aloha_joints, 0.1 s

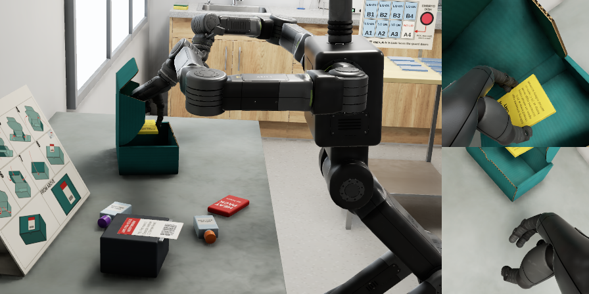R joints 115 75 -102 113 110 -76 9, 373 -293 983, -42 4 -91, 77 55 -33, 40, tips 15 19 124, 24 74 125, 7 74 125, -10 40 66, -21 40 59. L joints 93 10 -84 92 50 -95 88, 532 -31 959, 2 0 -100, -98 -17 -2, 70, tips 15 -8 124, 23 -95 127, 6 -93 125, -10 -42 56, -22 -42 51. Torso joints 253. Base. Camera 332 1827 1490, -1 -95 -30, -100 -1 4
[1.619, 0.182, -1.469, 1.610, 0.874, -1.663, 1.535, 0.73, 0.015, -0.008, 0.124, 0.023, -0.095, 0.127, 0.006, -0.093, 0.125, -0.010, -0.042, 0.056, -0.022, -0.042, 0.051, 2.004, 1.316, -1.780, 1.971, 1.922, -1.333, 0.150, 0.41, 0.015, 0.019, 0.124, 0.024, 0.074, 0.125, 0.007, 0.074, 0.125, -0.010, 0.040, 0.066, -0.021, 0.040, 0.059, 0.253, 0.000, 0.000, 0.000]

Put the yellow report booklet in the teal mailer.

[1.608, 0.180, -1.476, 1.611, 0.864, -1.657, 1.540, 0.58, 0.015, -0.029, 0.122, 0.023, -0.091, 0.128, 0.006, -0.076, 0.123, -0.010, -0.042, 0.057, -0.021, -0.042, 0.051, 2.004, 1.316, -1.780, 1.971, 1.923, -1.333, 0.150, 0.41, 0.015, 0.019, 0.124, 0.024, 0.073, 0.125, 0.007, 0.074, 0.125, -0.010, 0.040, 0.067, -0.022, 0.039, 0.058, 0.253, 0.000, 0.000, 0.000]
